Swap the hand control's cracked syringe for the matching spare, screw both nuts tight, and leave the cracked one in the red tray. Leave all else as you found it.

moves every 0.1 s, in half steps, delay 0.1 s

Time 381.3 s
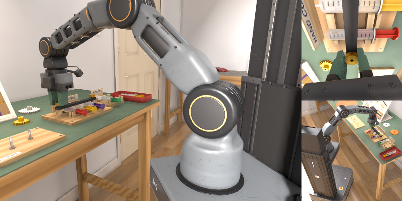C514 R413548431500600499592499460025e482473390

R498500499500610500500
R498500499500610500500
R498500499498612499500
R498500501498612499500
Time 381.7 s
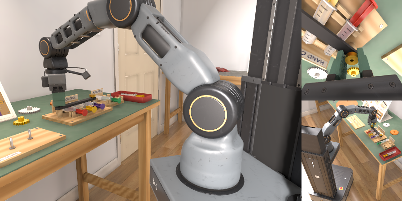C514 R413548431500600500533500406025e482473390

R498500501500612500500
R498500501500610500500
R498500501500612500500
R498500501500610500500
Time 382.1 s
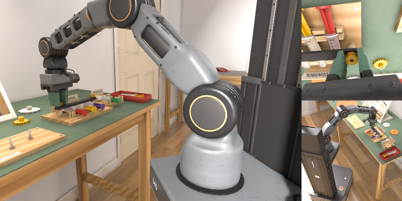C514 R413548431501600500453500412025e482473390

R498500501500612500500
R498500501500612500500
R498500501500610500500
R499500502500612500500
